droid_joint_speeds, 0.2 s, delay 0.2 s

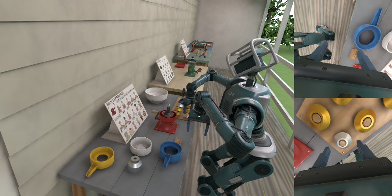R joints 92 52 -100 120 -93 83 97, 385 -196 790, -1 -1 -100, -49 -87 1, 77. L joints 97 84 -74 139 108 -104 -31, 273 302 922, 1 -1 -100, 100 2 1, 85. Torso joints 261. Base. Camera 245 1236 1497, 30 -86 -40, -94 -35 4

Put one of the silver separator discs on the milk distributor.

[-0.08, -0.04, -0.14, -0.06, -0.14, -0.16, 0.01, 0.30, 0.00, 0.00, 0.00, 0.00, 0.00, 0.00, 0.00, 0.23, 0.002, 0.000, 0.000, 0.00]
